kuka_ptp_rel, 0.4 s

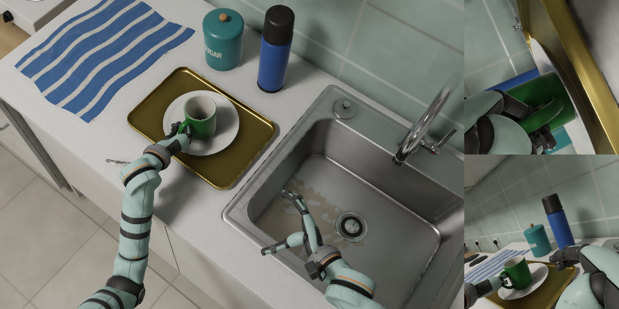R joints 98 54 -71 104 96 -20 87, 522 82 193, -29 88 -38, 95 32 3, 81, tips 13 -24 96, 17 103 96, 4 103 98. L joints 41 12 31 110 30 -80 -56, 618 437 60, 56 72 -42, -81 58 -8, 0, tips 13 -50 96, 18 -41 99, 4 -40 96. Torso joints 184. Camera 206 -46 1088, 38 28 -88, 61 -79 2

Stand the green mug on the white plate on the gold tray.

L: PTP_REL {A1 -1.19, A2 -0.68, A3 -3.17, A4 2.88, A5 -4.33, A6 -0.90, A7 6.61}
L: GRIP(50.1)
L: SET_thumb({thumb_x -1.0, thumb_y 3.8, thumb_z -0.7})
L: SET_index({index_x 1.2, index_y -13.8, index_z 1.0})
L: SET_middle({middle_x -2.2, middle_y -17.6, middle_z -0.8})
